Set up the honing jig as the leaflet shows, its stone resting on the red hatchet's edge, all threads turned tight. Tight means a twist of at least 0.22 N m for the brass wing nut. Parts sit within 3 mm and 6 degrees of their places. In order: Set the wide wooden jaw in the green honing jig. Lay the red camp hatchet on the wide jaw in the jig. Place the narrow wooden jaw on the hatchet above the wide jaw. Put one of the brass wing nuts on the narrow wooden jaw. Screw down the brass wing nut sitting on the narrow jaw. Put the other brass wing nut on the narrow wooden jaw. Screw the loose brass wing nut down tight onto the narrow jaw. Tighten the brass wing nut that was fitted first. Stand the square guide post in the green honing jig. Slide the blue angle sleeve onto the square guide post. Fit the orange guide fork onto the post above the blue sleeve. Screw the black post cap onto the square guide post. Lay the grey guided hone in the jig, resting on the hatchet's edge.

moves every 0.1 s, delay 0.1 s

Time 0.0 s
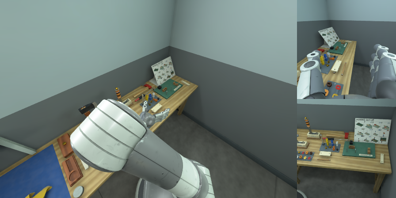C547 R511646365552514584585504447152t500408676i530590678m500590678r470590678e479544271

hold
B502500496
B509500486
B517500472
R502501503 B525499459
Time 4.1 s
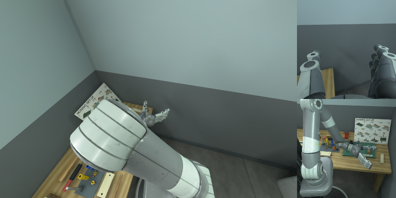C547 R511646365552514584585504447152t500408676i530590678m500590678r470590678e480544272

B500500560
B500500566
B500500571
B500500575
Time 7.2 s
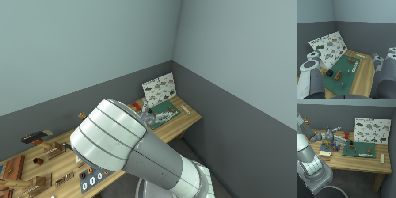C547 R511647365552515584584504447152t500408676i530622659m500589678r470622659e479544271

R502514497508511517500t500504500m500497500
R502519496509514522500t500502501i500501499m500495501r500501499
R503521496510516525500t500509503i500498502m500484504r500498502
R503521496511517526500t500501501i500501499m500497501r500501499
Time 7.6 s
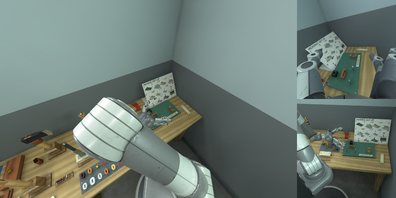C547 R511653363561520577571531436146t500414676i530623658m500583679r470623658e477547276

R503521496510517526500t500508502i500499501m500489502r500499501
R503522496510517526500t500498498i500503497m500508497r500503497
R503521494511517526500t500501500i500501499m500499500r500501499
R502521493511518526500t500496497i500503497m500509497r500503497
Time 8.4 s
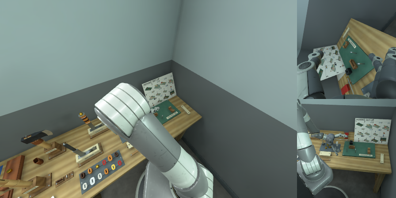C547 R513673357570549552487581442142t500416676i530622660m500582678r470622660e482548287

R495519485512523521500
R494518486512524519500i500504496
R492517487512524518500r500504496
R491517487512524518500
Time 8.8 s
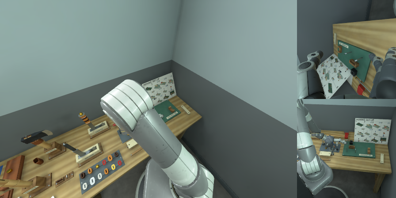C547 R511682350569562538445579471144t500415676i530622659m500583678r470622659e483548291

R490516487512525518500
R489516487512526517500
R487515489512527516500
R486514489512527516500
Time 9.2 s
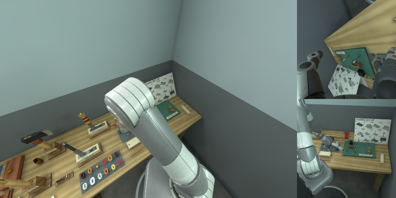C547 R506689344563573526423562512144t500415676i530622659m500583678r470622659e485548294

R485514490511527515500
R484513491510528514500
R483512492510528514500e500501502
R482511493510528513500
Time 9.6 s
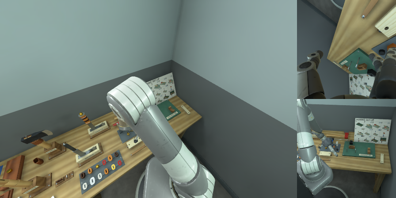C547 R499696340554583515426539555144t500415676i530622659m500583678r470622659e485549296

R482510493510529513500
R482509494509530512500
R481508495508530511500
R481507495508530511500
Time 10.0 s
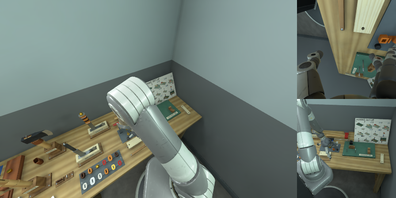C547 R491701337543590507454515587144t500415676i530622659m500583678r470622659e485549296

R482505495507530511500
R483504496506531510500
R483503497505531509500
R484503496505531509500
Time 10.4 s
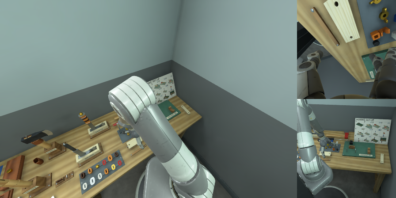C547 R482703334530595500498500600144t500415676i530622659m500583678r470622659e485549297

R484502496505531509500
R484502496505531509500
R484503496505531509500
R484503495505531509500
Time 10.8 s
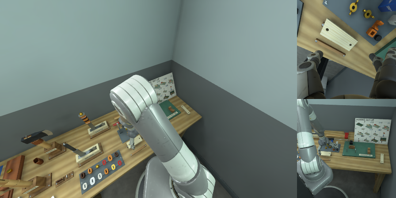C547 R474705333516599497546495589144t500415676i530622659m500583678r470622659e487548297

R485503496505529509500
R487505497504525507500
R492510498503516505500
R496514499501507503500
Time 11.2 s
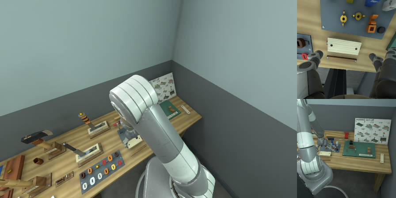C547 R467707331503600499580498560144t500415676i530622659m500583678r470622659e486548296

R499510499500502501500
hold
hold
hold
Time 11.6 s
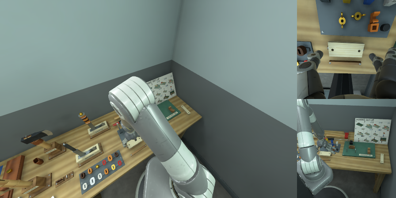C547 R466711331501600500584499554144t500415676i530622659m500583678r470622659e485550298

hold
R500506500
R500512500
R499517500
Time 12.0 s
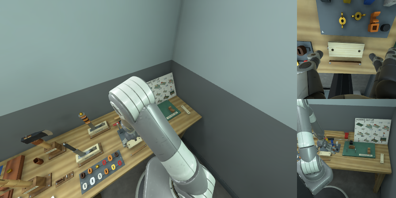C547 R466711331501600501584499554144t500415676i530622659m500583678r470622659e485551299

R499517500
R500515500
R500511500
R500506500
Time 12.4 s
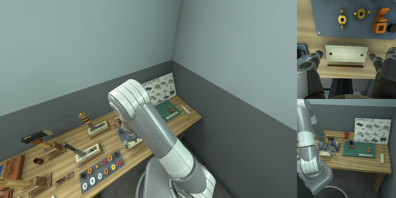C547 R466719331501600500584499554144t500415676i530622659m500583678r470622659e482556303

hold
hold
Rt500505500i500503497m500495500r500503497
Rm500494500
Rt500505500
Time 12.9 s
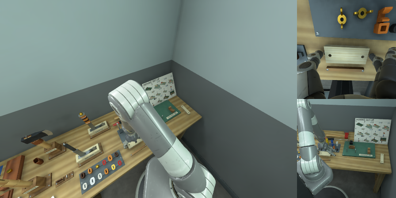C547 R466720331501600500584499554143t500416676i530622660m500582678r470622660e481557304

Rt500503500i500503497m500495500r500503497
Rt500502500m500495500
Rt500502500m500495500
Rt500503500m500494500
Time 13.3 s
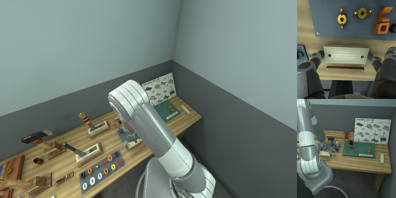C547 R466720331501600500584499554129t500421676i530621661m500574678r470621661e481557304

Rt500504500m500499500
Rt500503501m500494501
Rt500510502i500501499m500482502r500501499
R501500500t500517503i500497503m500470502r500497503
Rt500520503i500493505m500469501r500493505
Rt500521502i500492506m500469500r500492506
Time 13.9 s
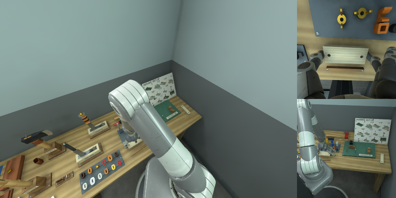C547 R466720331501600500584499554124t500422676i530618663m500570678r470618663e481557304

Ri500493505r500493505
Rt500521502i500492505m500469500r500492505
Ri500493505r500493505
Ri500493504r500493504
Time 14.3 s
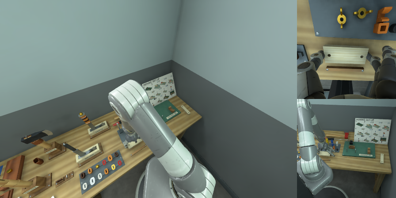C547 R466720331501600501584499554123t500423676i530609669m500570678r470609669e481557304

R500499500
R501490500i500499501r500499501
R503480503i500497501r500497501
R512472512
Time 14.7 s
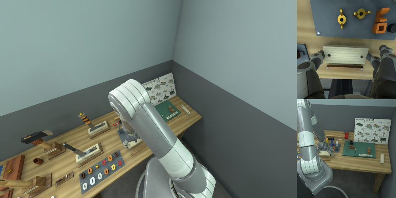C547 R466717331501600500584499554123t500423676i530605672m500570678r470605672e482556303

R523470521i500502498r500502498
R530470527
R533471530
R534477532
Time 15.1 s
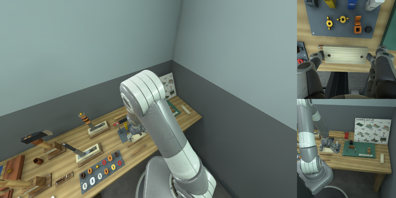C547 R476704341501600501584499554123t500423676i530600675m500570678r470600675e492547301

R537483535
R539491536
R538496536
R539498536
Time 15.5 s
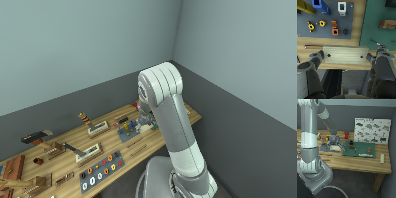C547 R493698356501600500584499554123t500423676i530601675m500570678r470601675e504544305

R539497537
R539497536501501500500
R538496536
R536495534
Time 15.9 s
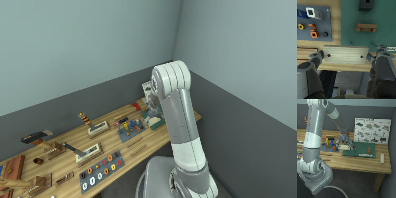C547 R508697370501600500584499554123t500423676i530601675m500570678r470601675e513546314

R532497530
R521503519
R510510509
R502508503
